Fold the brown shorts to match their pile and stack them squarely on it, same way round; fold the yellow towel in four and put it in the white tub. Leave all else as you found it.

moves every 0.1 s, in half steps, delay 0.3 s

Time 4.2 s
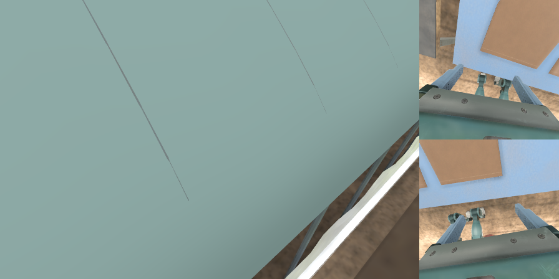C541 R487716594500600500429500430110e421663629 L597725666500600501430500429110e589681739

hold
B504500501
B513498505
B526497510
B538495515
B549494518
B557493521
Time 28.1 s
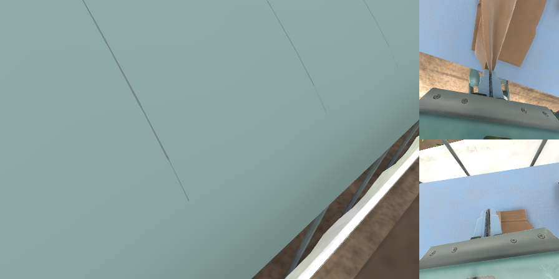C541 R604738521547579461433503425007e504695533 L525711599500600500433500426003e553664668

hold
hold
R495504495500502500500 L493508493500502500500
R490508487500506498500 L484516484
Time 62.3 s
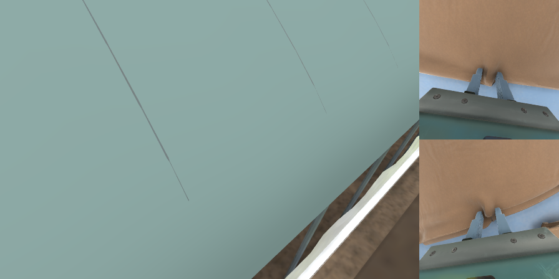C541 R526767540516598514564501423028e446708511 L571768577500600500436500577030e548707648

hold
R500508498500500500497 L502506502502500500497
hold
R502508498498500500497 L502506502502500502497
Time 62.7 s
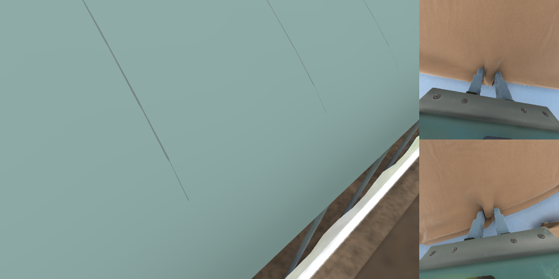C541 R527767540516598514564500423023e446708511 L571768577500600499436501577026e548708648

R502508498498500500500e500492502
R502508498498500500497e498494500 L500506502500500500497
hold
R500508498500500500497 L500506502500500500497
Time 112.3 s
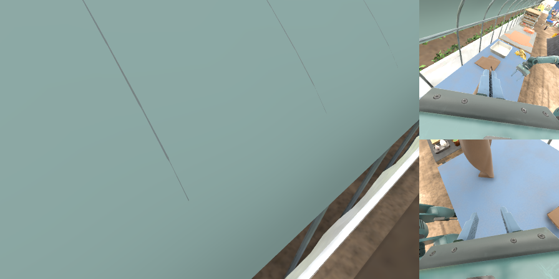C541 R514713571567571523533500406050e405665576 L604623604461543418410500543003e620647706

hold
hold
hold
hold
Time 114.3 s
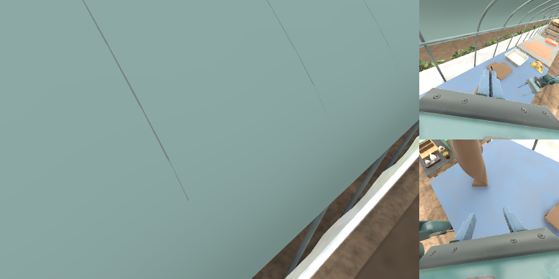C541 R524711571573567512517500401060e410666572 L606620596488542410401500513003e619641706

R527494509502514496500 L506494481498474500500
R527494509502514496500e524498485 L506494481500474500500
R525494509500514496500e524496485 L504496479500476500500
R525494511500514496500 L506496479500474500500
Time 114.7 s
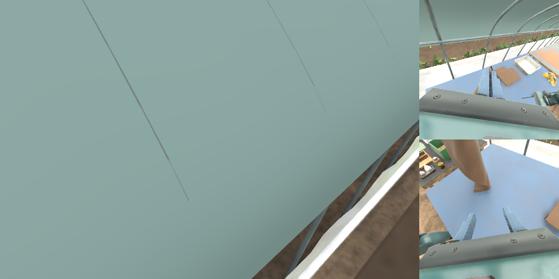C541 R530710573576565505506499400060e413667569 L607620592505542409400500494003e617636704

R524494513502514496500 L506496481500474500500
R522492516502514496500 L504496481498474500500
R522494517500514496500 L504498481498474500500
R522492519499514494500 L504498481500474500500
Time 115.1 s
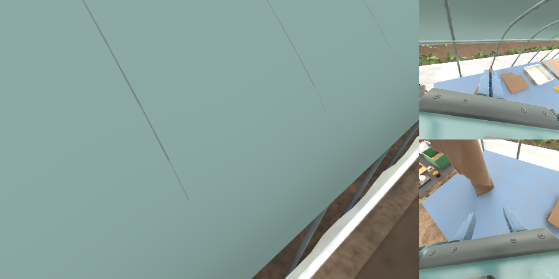C541 R536709575578562497496500400060e419667566 L609619587522542412403500475003e614631699

R522492517499514494500 L504500481500474500500
R522492519499514492500 L502498480500476500500
R525492521497512492500 L502498480500476500500
R525490521497512492500 L502500482500474500500
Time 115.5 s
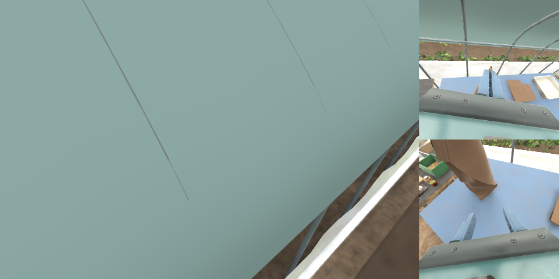C541 R541707579580559488486500401060e425669563 L610619583539542418410500457003e611627693

R525490521499512494500 L502500482500474500500e472476465
R525490521499514494500 L502500482498474500500e469476463
R525490523497514492500 L502500482500474500500
R525490525497512492500 L500500480500474500500
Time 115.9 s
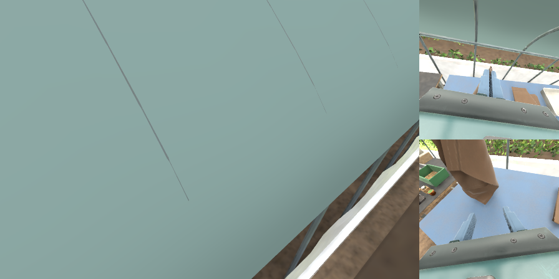C541 R546705583581555480477499403060e434673560 L610619579553543427419500441003e606622685

R525490525497512492500 L500500480500476500500
R525490527497512492500 L500500482500476498500
R526490529499514492500e572516497 L500502482500474498500
R525490527499514492500 L498502480500474500500
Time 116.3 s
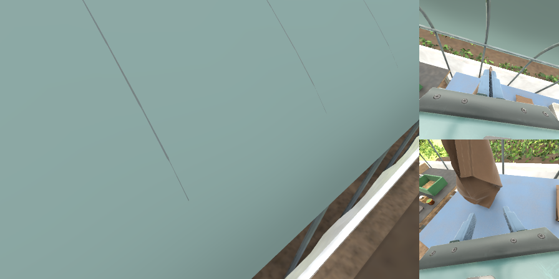C541 R551703588582550471467499406060e447678558 L611619574566543438431500427003e599619675

R525488527497512494500 L500502480500476500500
R523492527497510494500 L500504482500478500500
R521492524497510494500 L498502486498480500500
R514494518500508496500 L497502490498484500500
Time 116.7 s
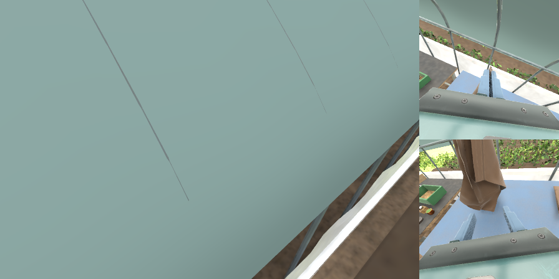C541 R557701594581545463458500409060e463682558 L611620570576543451446500416003e590617665

R510494513500506498500 L497500492500490498500
L500500496
R502498502 L500500500500498500500
hold
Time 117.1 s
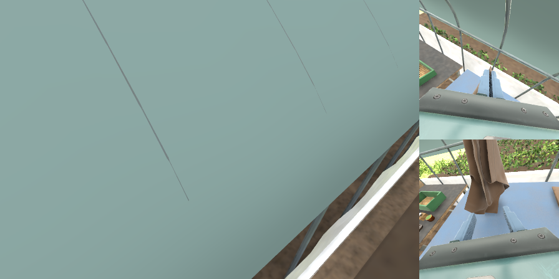C541 R560699599580542457453500412060e474685561 L611620567582542460456500410003e584618659

hold
hold
hold
hold
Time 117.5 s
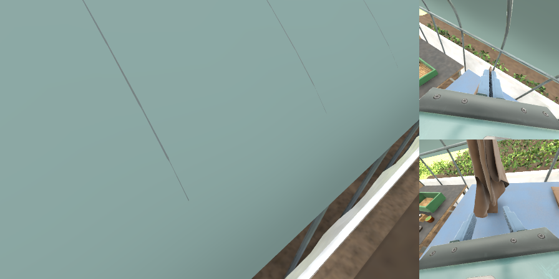C541 R561699599580542457452500412060e474685561 L611620567582542461457500410003e584618658

hold
L500498500
hold
hold
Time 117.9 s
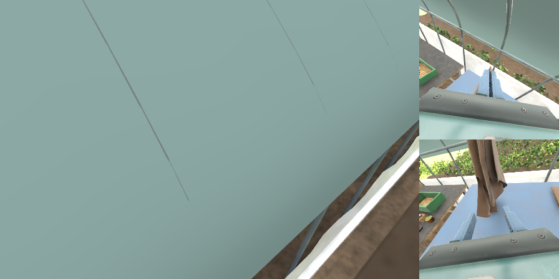C541 R561699599580542457452500412060e474685561 L611620567582542461457500410003e584618658

hold
hold
hold
hold
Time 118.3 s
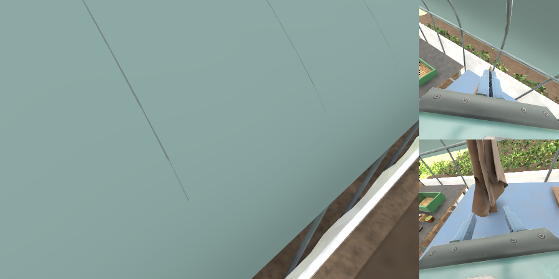C541 R561699599580542457452500412060e474685561 L611620567582542461457500410003e584618658

hold
hold
hold
hold
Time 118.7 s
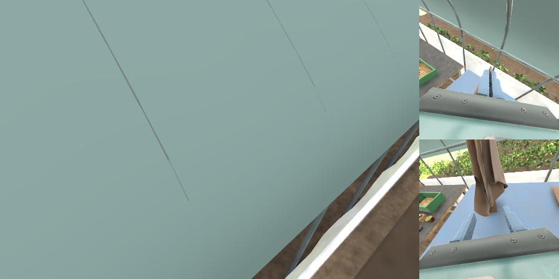C541 R561699599580542457452500412060e474685561 L611620567582542461457500410003e584618658

hold
hold
hold
hold
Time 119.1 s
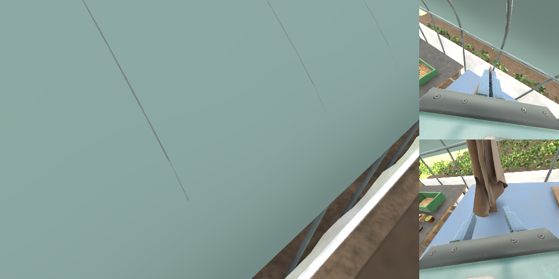C541 R561699599580542457452500412060e474685561 L611620567582542461457500410003e584618658

hold
hold
hold
hold
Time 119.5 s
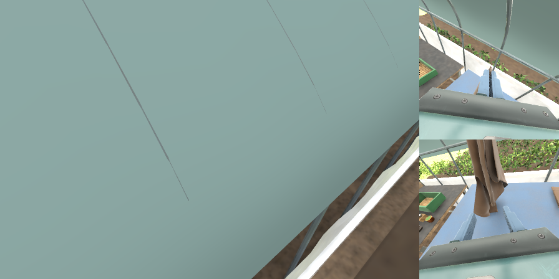C541 R561699599580542457452500412060e474685561 L611620567582542461457500410003e584618658

hold
hold
hold
hold
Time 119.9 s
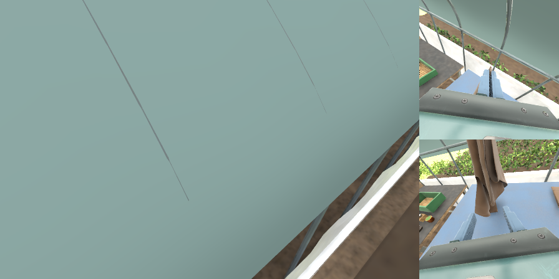C541 R561699599580542457452500412060e474685561 L611620567582542461457500410003e584618658

hold
hold
hold
hold
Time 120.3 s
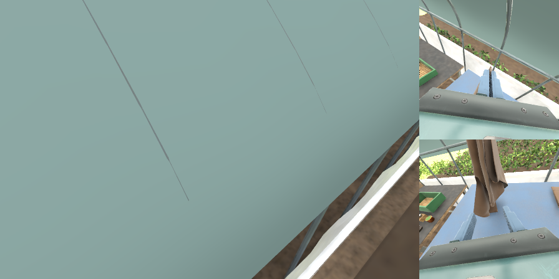C541 R561699599580542457452500412060e474685561 L611620567582542461457500410003e584618658

hold
hold
hold
hold
